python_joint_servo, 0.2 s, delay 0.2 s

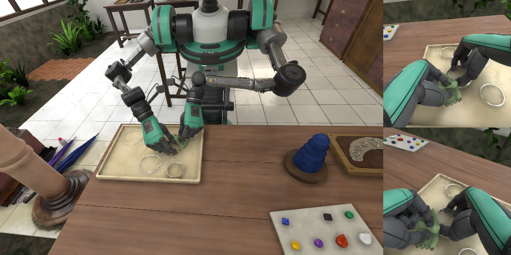R joints 52 51 -42 108 68 -56 37, 558 -117 23, -11 48 -87, 97 22 0, 15, tips 15 26 125, 15 68 126, 7 43 74, -10 40 66, -21 39 59. L joints 77 19 -81 110 23 -84 117, 514 -100 22, 17 -47 -87, -94 -35 0, 0, tips 14 -43 123, 16 -59 125, 7 -45 62, -10 -43 56, -22 -42 51. Torso joints 162. Base. Camera 951 39 515, -70 -14 -70, -11 99 -9
right.servo_j([0.913, 0.896, -0.734, 1.880, 1.182, -0.978, 0.639])
right.gripper.move(0.015)
right.move_thumb(0.015, 0.026, 0.125)
right.move_index(0.015, 0.068, 0.126)
right.move_middle(0.007, 0.043, 0.074)
right.move_ring(-0.010, 0.040, 0.066)
right.move_little(-0.021, 0.039, 0.059)
left.servo_j([1.348, 0.339, -1.414, 1.919, 0.394, -1.470, 2.041])
left.gripper.move(0.000)
left.move_thumb(0.014, -0.043, 0.123)
left.move_index(0.016, -0.059, 0.125)
left.move_middle(0.007, -0.045, 0.062)
left.move_ring(-0.010, -0.043, 0.056)
left.move_little(-0.022, -0.042, 0.051)
torso.move(0.162)
base.move(0.000, 0.000, 0.000)

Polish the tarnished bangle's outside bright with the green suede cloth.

right.servo_j([0.911, 0.891, -0.740, 1.876, 1.173, -0.978, 0.645])
right.gripper.move(0.034)
right.move_thumb(0.015, 0.013, 0.126)
right.move_index(0.013, 0.080, 0.127)
right.move_middle(0.007, 0.043, 0.073)
left.servo_j([1.371, 0.471, -1.387, 1.886, 0.543, -1.174, 1.755])
left.move_thumb(0.016, -0.052, 0.120)
left.move_index(0.017, -0.050, 0.122)
left.move_ring(-0.011, -0.043, 0.056)
left.move_little(-0.022, -0.042, 0.050)
